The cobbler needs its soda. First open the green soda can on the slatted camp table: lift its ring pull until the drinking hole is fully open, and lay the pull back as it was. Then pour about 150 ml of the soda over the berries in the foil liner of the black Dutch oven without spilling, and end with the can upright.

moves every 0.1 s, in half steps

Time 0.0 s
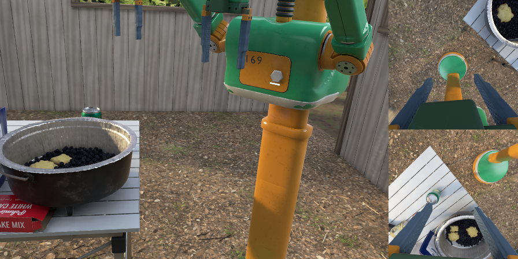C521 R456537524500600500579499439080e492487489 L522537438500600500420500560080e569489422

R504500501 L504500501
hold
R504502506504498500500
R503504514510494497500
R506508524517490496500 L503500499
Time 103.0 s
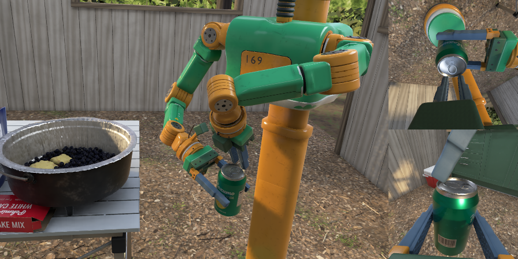C521 R536610422568537437428515432065e499577510 L537591426528582550429483568017e569530400

hold
hold
L500504504
L502510505
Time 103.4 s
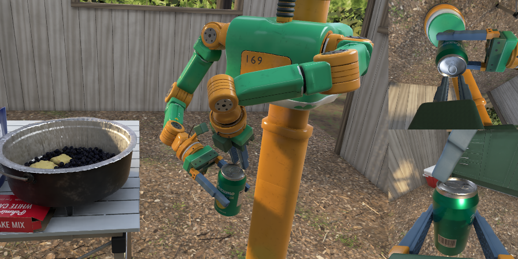C521 R536610422568538437428515432065e499577510 L537591426528582550429483568017e569530400

L502512505
L503510503
L503506503
hold
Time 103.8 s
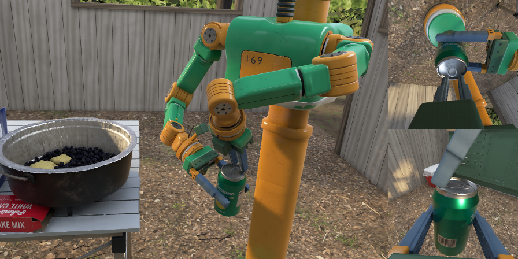C521 R536610422568538437428515432065e499577510 L537593427528582550429483568017e569531400

hold
L501504503500500500497
hold
hold
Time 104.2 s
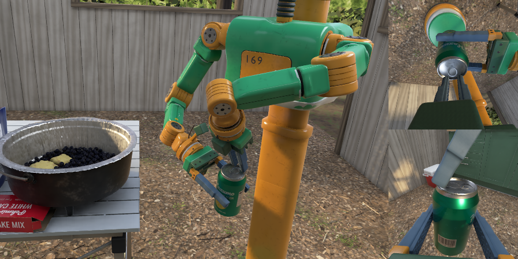C521 R536610422568538437429515432065e499577510 L537593427529582550429483568015e568531400

L501502503499500502497
hold
L503502503501500503497
hold
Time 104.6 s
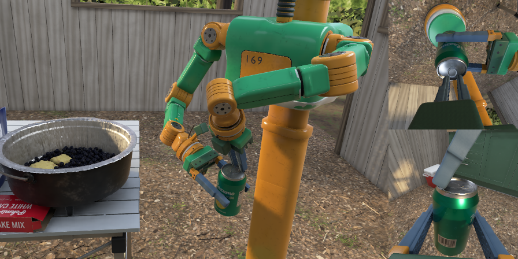C521 R536610422568537437429514432065e499577510 L537593427529582550429483568013e568531400

hold
hold
hold
R497498497495500507500 L502500501
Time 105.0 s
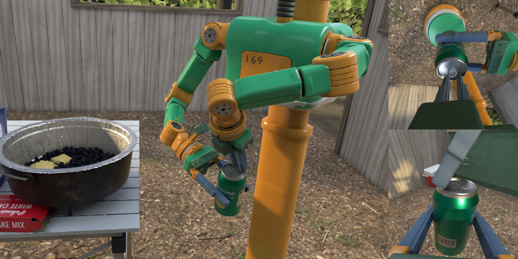C521 R536610422568537437429514432065e499577510 L537593427528582550429483568013e569531400

R494498493491498514500 L502496501
R495500496492498510500 L502496501
hold
L502500501500500500497
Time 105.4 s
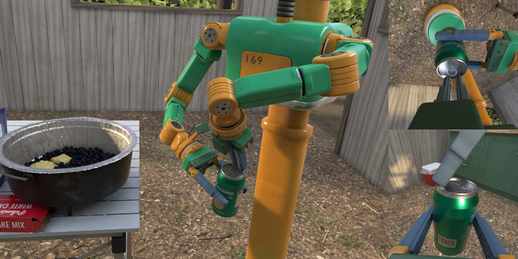C521 R535610421566538436429507430065e499577510 L537592427528582550429482568010e569531400

L502500501500500500497
hold
L502500501500500500497
hold
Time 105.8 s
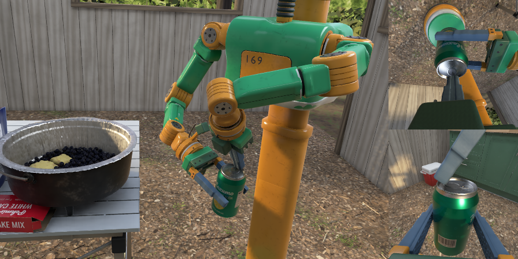C521 R535610421566538436429507430065e499577510 L537593427528582550429482568000e568531400

hold
R500498500497500503500 L502496501503500497517
R499498497493498506500 L501492498508500495500
R497500497493498508500 L497494497514502492500
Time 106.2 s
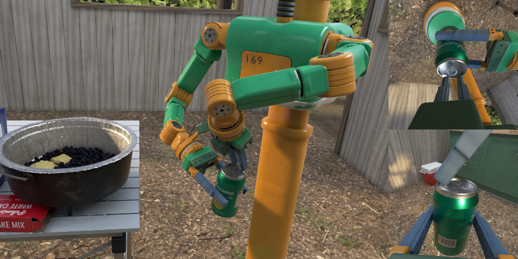C521 R535610421566538435429504430065e499577510 L536592426530580553429482568017e567532401

R497500497493498508500 L497496497517504489500
R497500497493498508500 L499500497518506487500
R496498499493498508500 L498502499515506489500
L501502503508504495500
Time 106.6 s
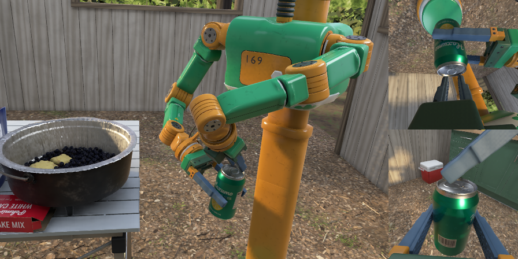C521 R534610420565539434430496429065e499577510 L535592425538570561429479568017e558537409

L503500503503500499500
hold
R504500500499500502500
hold
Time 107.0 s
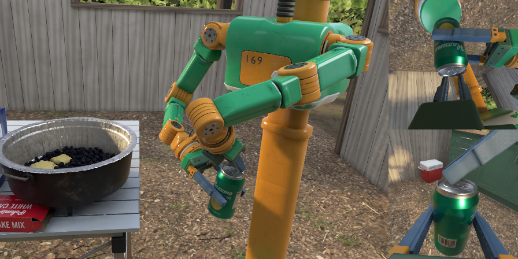C521 R533610420564539434430495429065e499577510 L535592425538569562429479567017e557538410

R502498501
hold
L505504504
L505508504
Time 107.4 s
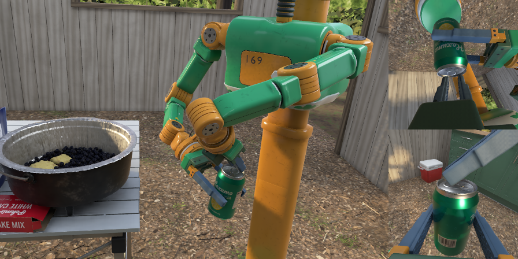C521 R533610420564539434430495429065e499577510 L535592425538569561429479568017e557538410

L506510502
L503510503
L503508503
hold
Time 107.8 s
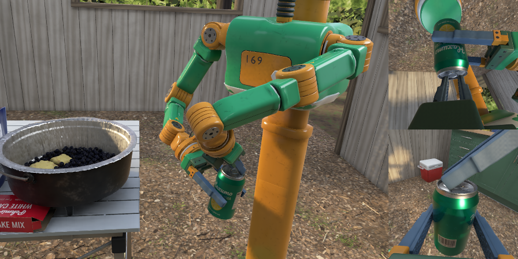C521 R533611420564539434430495429065e499577510 L535594425538569562429479568017e556540411

hold
hold
L503502503493500495500
L503502503487500489500
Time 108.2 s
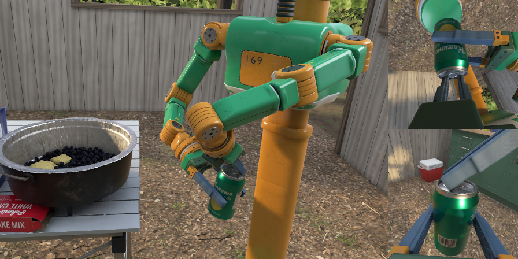C521 R533611420564539434430495429065e499577510 L535594425539569561429479568017e556540412

L501502503489500489500
hold
L503504503
hold
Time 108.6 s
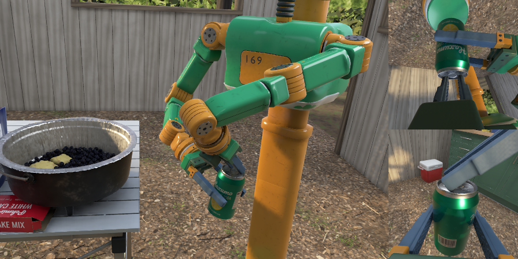C521 R533610420564539434430494429065e499577510 L535593425543570558428487569017e552540417

hold
L507502505500500504497
L509500505503500508500
L509500505
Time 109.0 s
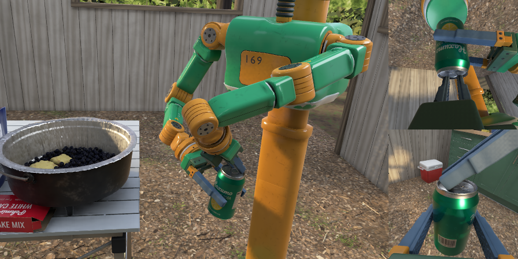C521 R533610420564539434430495429065e499577510 L536593426541570558429485569014e556539411

L505504504
hold
L503504503500500500500
hold
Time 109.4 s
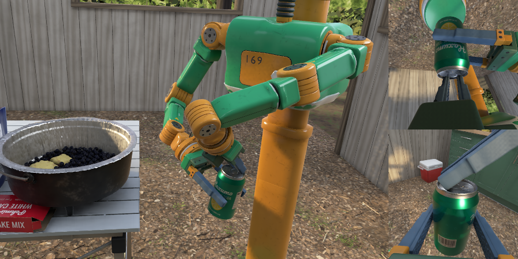C521 R533610420564539434430494429065e499577510 L536594426541569559429484568014e557539411

hold
L503508503
L501510503
L501514503
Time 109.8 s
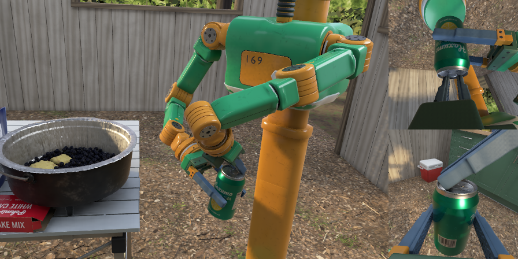C521 R533611420564539434430494429065e499577510 L536594426541569559429484568014e556539412

L500516504
hold
hold
hold
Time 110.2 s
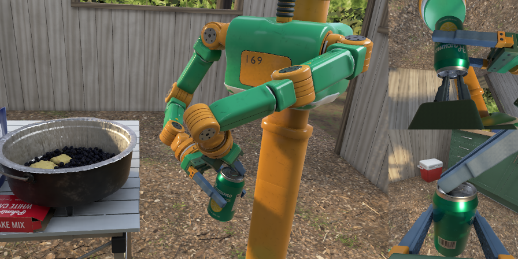C521 R533611420564539434430494429065e499577510 L536595426541569559429484568014e555540413

L501508503499500502486
L502506501
hold
hold
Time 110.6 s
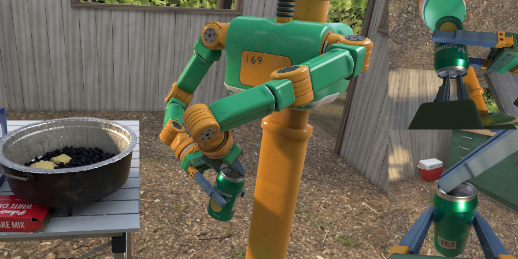C521 R533611420564539434430494429065e499577510 L536595426541569560429483568012e555541413

hold
hold
hold
L503502503
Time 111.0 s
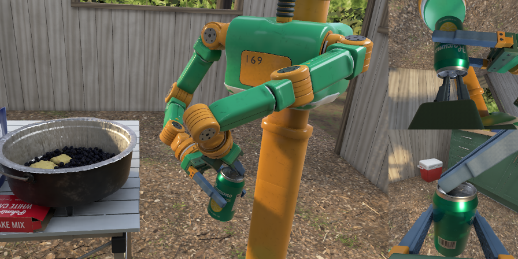C521 R533611420564539434430494429065e499577510 L536595426541569560429483568012e555541413

R502494501498500499500 L503496503
R498496499493498506500
R495498496489498513500 L504498501
R494498493482496519500 L504496501
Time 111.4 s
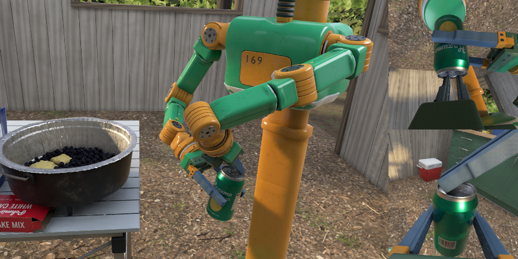C521 R533610420563539433431490429065e499577510 L536594426541569559429484568012e556540412

R492498493481496521500
R492498493481496521500 L504496501
R494498493481496521500 L506494502
R497500497488496515500
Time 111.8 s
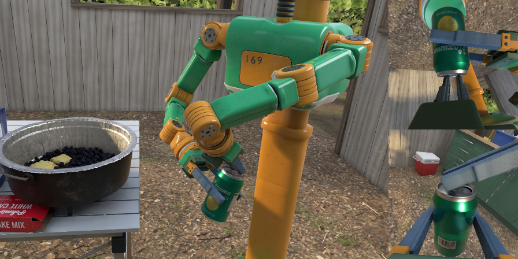C521 R531609418560538430435472429065e499577510 L536594426541569559429483568012e557539411

R500502500495498507500
L504496501
hold
hold
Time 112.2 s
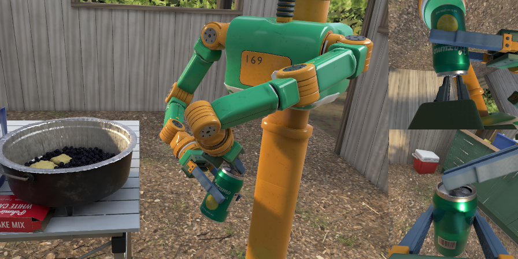C521 R531609417559538429437467430065e499577510 L536594426541570559429483568012e557539411

R500502500496500505500
R498502499492498510500 L504494501
R498502499
hold
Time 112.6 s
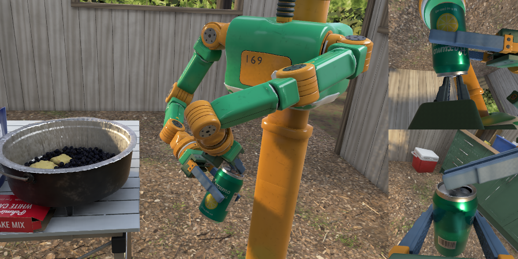C521 R530609417559537428439462431065e499577510 L536594426541570559429483568012e557539411

hold
R500502500495498507500
R498502499492498510500 L506494500
R500502500495498509500
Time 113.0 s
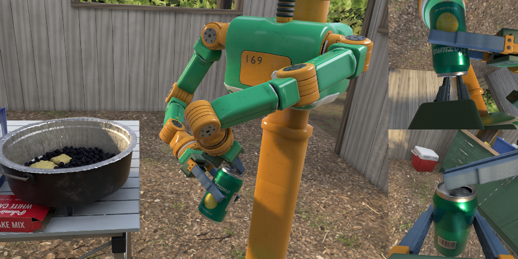C521 R530608416558537428440460431065e499577510 L536594426540570559429483568012e557539411

hold
hold
hold
R500504500495500507500 L504494501
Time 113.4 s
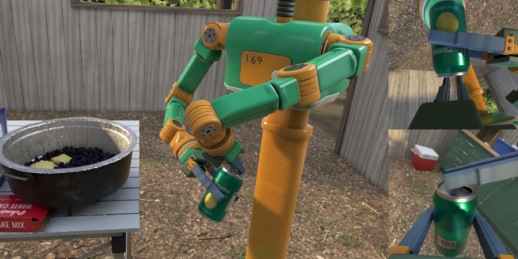C521 R530608416558537427441458431065e499577510 L536594426540570559429483568012e557539411

R498502499492498510500
hold
R500504500498498506500
L506494500500500500500
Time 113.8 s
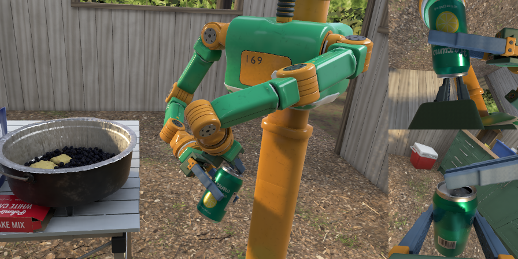C521 R529608416557536426443453433065e499577510 L536594426540570559429483568012e557539411

R501506503499500504500
hold
hold
R499504502495498507500
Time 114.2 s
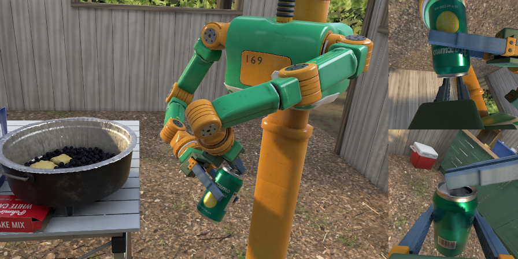C521 R529608416557536426443453433065e499577510 L536594426540570559429483568012e557539410

R498502499492498510500 L504492501
hold
hold
R501506503498500506500
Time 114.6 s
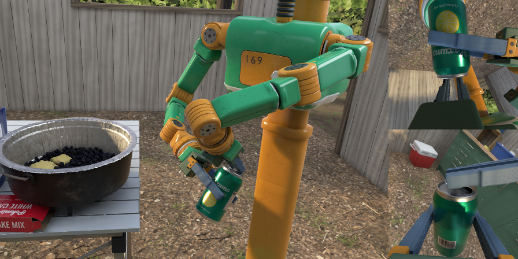C521 R529607415556536425445449434065e499577510 L536594426540570559429483568012e557539410

hold
hold
R500504500495498507500
R499502497492496510500 L506492500
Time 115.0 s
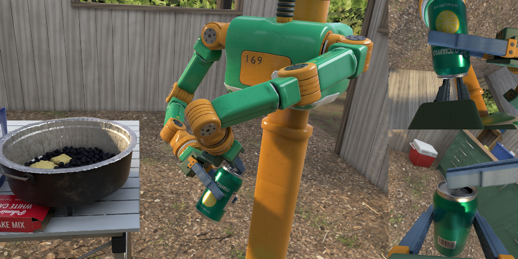C521 R529608415556536425445448434065e499578511 L536594426540570559429483568012e557539410

hold
hold
R501506503498500506500
hold
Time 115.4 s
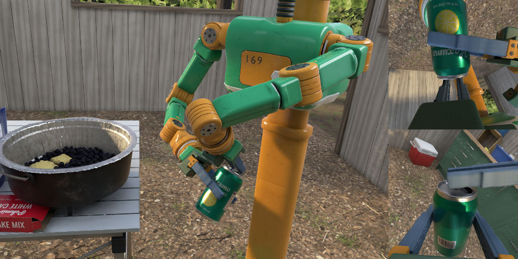C521 R529607415556535425447445435065e499578510 L536594426540570559429483568012e557539410

R501506503499500504500
R499506502
R497504501495498507500
R498504499491498512500 L506492502
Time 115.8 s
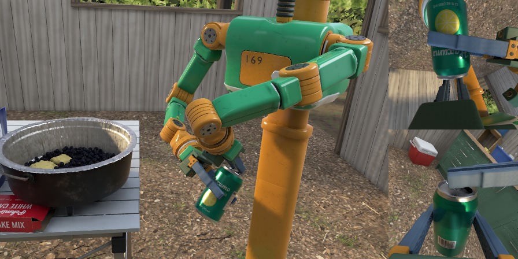C521 R529607415555535425448444436065e499578510 L536594426540570559429483568012e557539410

hold
hold
hold
R500500500
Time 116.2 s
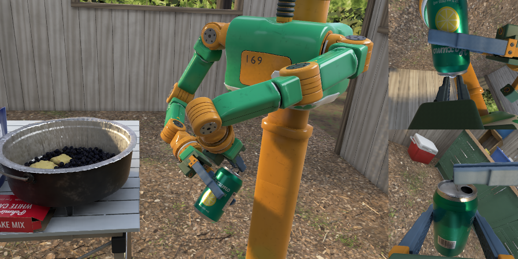C521 R528608415554535424451439437065e500578511 L536593426541570559429483568011e558538410

hold
L504502501500500500519
hold
hold
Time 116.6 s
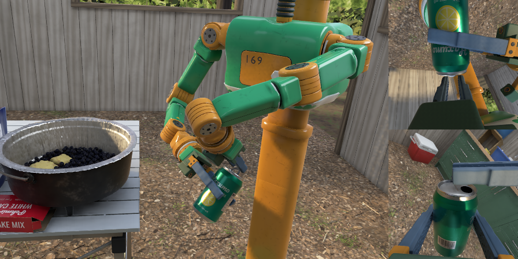C521 R528608414554535424451440437065e500578510 L536593426541569559429483568019e557538410

hold
hold
L505502504501500503500
L509506505503502503500
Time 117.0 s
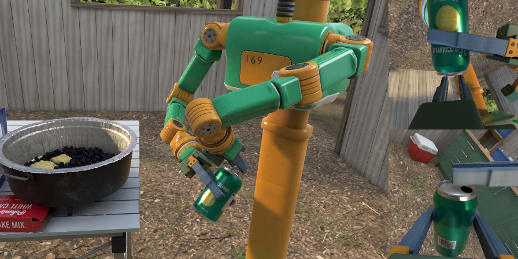C521 R528608415554535424451440437065e500578511 L536593426540570560429483568019e558538409

L509510505501502503500
L507510505
L505506504
L505502504
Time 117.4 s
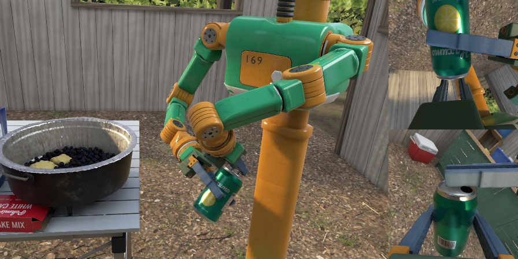C521 R528608414554535424451440437065e500578510 L537595427540570560430482569019e559539408

hold
hold
L504498501500500500481
hold
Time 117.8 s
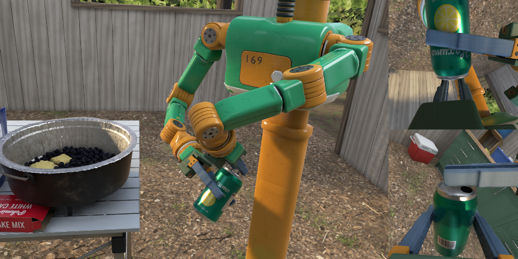C521 R528608414554535424451440437065e500578510 L537595427540569560430482569012e559539408

hold
hold
hold
L502496501
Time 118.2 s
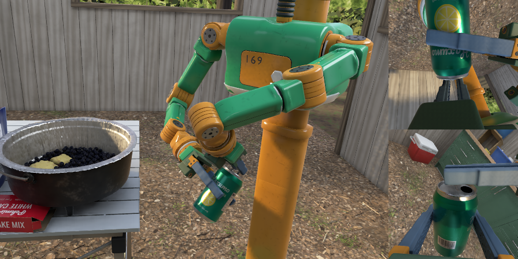C521 R528608414554535424451440437065e500578511 L537595427540569560430482569012e559539408

L501492498
L500490496
L500490496
L500490494
